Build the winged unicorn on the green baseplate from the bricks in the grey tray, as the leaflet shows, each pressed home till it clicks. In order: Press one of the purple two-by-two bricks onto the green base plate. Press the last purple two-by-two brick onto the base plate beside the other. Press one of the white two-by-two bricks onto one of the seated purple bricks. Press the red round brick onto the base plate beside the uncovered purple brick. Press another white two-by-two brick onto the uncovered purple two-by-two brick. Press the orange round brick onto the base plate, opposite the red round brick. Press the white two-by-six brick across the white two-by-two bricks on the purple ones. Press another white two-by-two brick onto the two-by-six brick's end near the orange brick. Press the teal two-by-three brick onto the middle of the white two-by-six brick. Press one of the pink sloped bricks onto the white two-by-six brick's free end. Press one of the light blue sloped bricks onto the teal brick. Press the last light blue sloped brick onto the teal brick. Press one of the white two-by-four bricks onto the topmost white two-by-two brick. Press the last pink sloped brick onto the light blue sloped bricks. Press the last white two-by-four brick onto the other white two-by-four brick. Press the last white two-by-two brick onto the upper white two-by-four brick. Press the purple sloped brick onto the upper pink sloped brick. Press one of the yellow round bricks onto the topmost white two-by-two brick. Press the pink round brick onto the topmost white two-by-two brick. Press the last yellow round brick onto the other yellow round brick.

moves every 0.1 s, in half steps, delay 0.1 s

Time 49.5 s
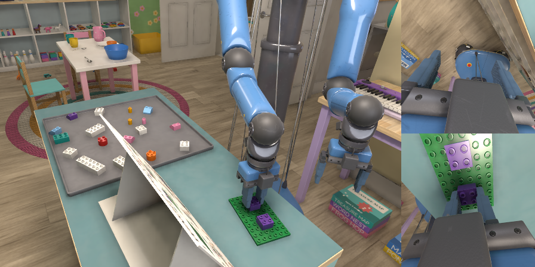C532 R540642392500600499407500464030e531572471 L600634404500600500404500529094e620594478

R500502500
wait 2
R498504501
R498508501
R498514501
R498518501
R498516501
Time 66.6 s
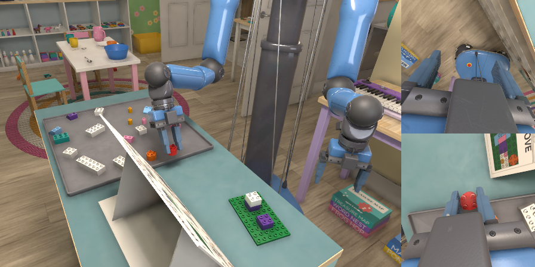C532 R489630429522591464414500448030e515596517 L600634404500600500404500529094e620594478

R588494440500506500500
R585494439500506500500
R585496437499506498500
R584494436497506499500
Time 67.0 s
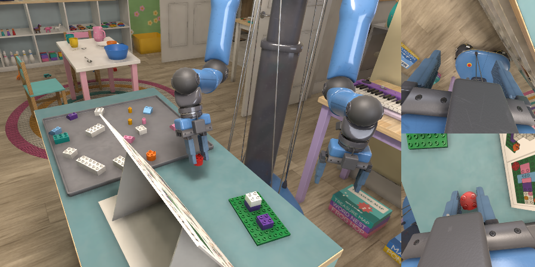C532 R506629417520591464412500452030e517595513 L600634404500600500404500529094e620594478

R581494435498506501500
R581494433500506500500
R580494431499506498500
R579494429499506498500
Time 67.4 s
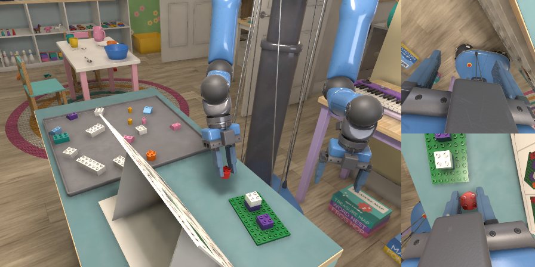C532 R527628400518591462410500457030e522591499 L600634404500600500404500529094e620594478

R576496428500506500500
R576496428500504500500
R574496427498504501500
R568498427498506501500
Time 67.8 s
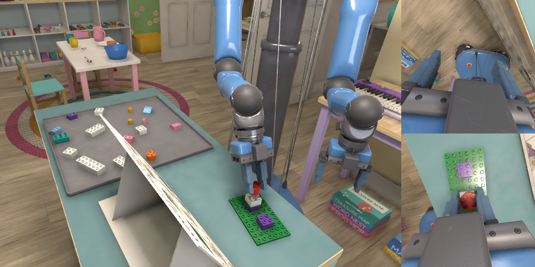C532 R544627384517591462408500461030e529583484 L600634404500600500404500529094e620594478

R560504435500506500500
R545514451500504500500
R528520467
R509514485
